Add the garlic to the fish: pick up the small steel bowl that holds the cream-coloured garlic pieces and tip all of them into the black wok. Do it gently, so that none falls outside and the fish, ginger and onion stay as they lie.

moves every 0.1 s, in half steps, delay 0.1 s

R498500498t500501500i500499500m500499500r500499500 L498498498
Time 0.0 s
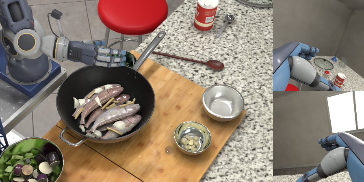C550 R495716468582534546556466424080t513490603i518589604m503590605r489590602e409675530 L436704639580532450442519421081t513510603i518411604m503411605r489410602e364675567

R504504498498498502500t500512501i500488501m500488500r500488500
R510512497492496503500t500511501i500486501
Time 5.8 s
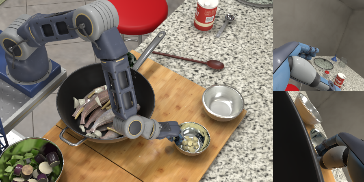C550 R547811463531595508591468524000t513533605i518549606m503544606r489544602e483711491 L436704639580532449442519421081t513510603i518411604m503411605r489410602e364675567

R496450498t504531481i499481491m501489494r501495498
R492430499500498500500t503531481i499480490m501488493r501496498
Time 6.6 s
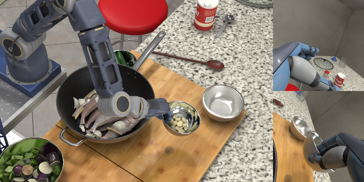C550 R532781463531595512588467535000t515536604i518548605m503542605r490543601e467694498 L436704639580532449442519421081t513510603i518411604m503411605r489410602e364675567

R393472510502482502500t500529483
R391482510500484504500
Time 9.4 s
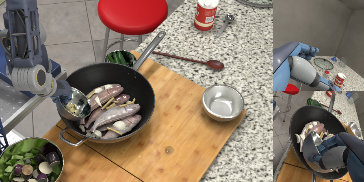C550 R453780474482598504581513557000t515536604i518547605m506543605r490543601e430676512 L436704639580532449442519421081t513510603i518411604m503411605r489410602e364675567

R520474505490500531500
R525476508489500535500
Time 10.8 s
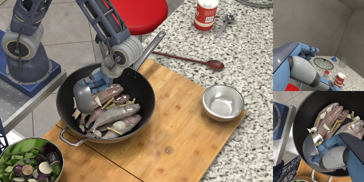C550 R474769481413545482535584541000t515535604i518547605m506543605r490543601e453681518 L436704639580532449442519421081t513510603i518411604m503411605r489410602e364675567

R523498508492500525500
R523498508492500523500
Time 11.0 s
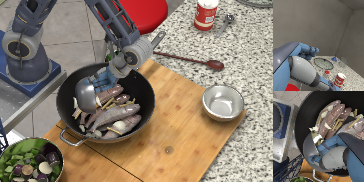C550 R477768482409536481526588539000t515535604i518547605m506543605r490543601e459684519 L436704639580532449442519421081t513510603i518411604m503411605r489410602e364675567

R524500506494500524500
R522500506494500524500
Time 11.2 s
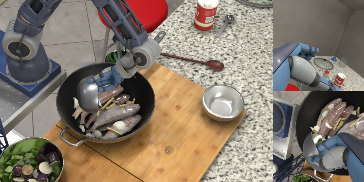C550 R480768483406527480518591536000t515535604i518547605m506543605r490543601e464687520 L436704639580532449442519421081t513510603i518411604m503411605r489410602e364675567

R522502506492500523500t496529484
R522502508492500523500
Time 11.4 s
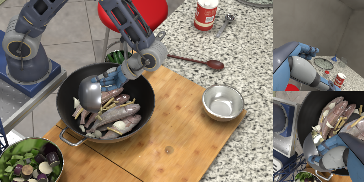C550 R482768484404518479510594534000t515535604i518547605m506543605r490543601e469690520 L436704639580532449442519421081t513510603i518411604m503411605r489410602e364675567

R522504508492500523500
R522506506492500523500
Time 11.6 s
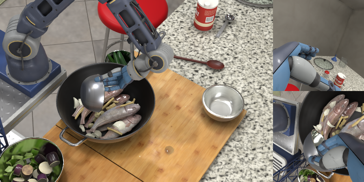C550 R485768485403509479502595531000t514535604i518546605m506542605r490543601e474693521 L436704639580532449442519421081t513510603i518411604m503411605r489410602e364675567

R522506506492500523500t497530483i498483492
R518506503495500520500
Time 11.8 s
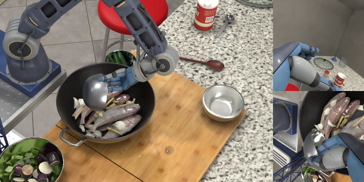C550 R487768486402500479494596528000t514535604i518546605m506542605r490543601e479697522 L436704639580532449442519421081t513510603i518411604m503411605r489410602e364675567

R512504503495500516500
R506502500i497485493m498488493
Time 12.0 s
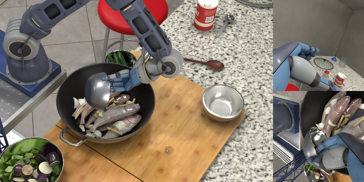C550 R489769486403493479487596526000t514534605i520545605m506542605r490544601e483701523 L436704639580532449442519421081t513510603i518411604m503411605r489410602e364675567

R500500500
hold
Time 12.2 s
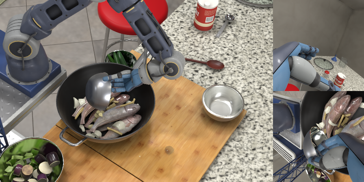C550 R490769487403490479485596525000t513534604i516545605m505542605r490543601e485703523 L436704639580532449442519421081t513510603i518411604m503411605r489410602e364675567

Rt498530483i502482491
hold
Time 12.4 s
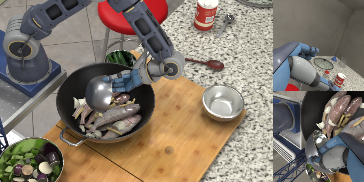C550 R490769487403490479485596525000t513535604i514545604m505542605r490541600e485703523 L436704639580532449442519421081t513510603i518411604m503411605r489410602e364675567

hold
R496498498
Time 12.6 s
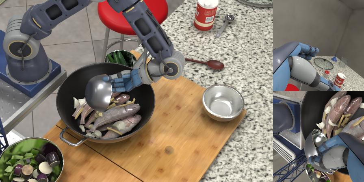C550 R490769487403490479485596525000t514535604i516545605m505542605r490542601e485703523 L436704639580532449442519421081t513510603i518411604m503411605r489410602e364675567

Ri500483492
hold
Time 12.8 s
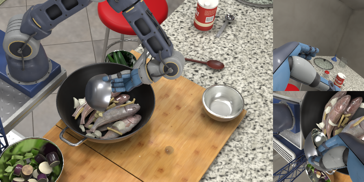C550 R490769487403490479485596525000t514535604i517545605m505542605r490542601e485703523 L436704639580532449442519421081t513510603i518411604m503411605r489410602e364675567

hold
R488490495503500492500
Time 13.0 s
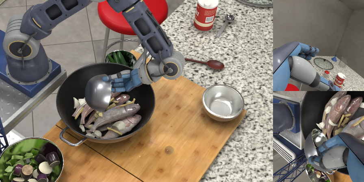C550 R490769487403490479485596525000t514535604i516545605m505542605r490542601e485703523 L436704639580532449442519421081t513510603i518411604m503411605r489410602e364675567

R481484491505502484500
R473478488508502477500
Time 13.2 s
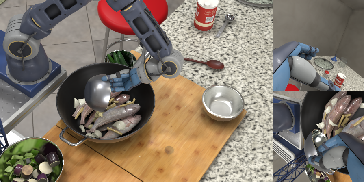C550 R489768486402494479488596526000t514535604i516545605m505542605r490542601e484702523 L436704639580532449442519421081t513510603i518411604m503411605r489410602e364675567

R471476486510502469500
R471474484511502465500
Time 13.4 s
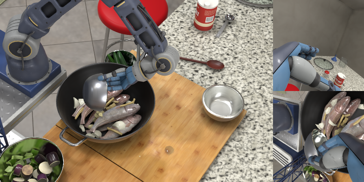C550 R486766485402504479498596529000t514535604i516545605m505542605r490542601e479697522 L436704639580532449442519421081t513510603i518411604m503411605r489410602e364675567

R475474482511504463500
R481476483511504463500t497530483i500482491
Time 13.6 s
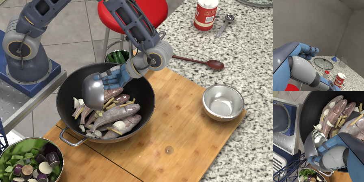C550 R483764483403518481511594533000t514535604i516545605m505542605r490542601e472692521 L436704639580532449442519421081t513510603i518411604m503411605r489410602e364675567

R485478483511504463500
R491482481511506463500
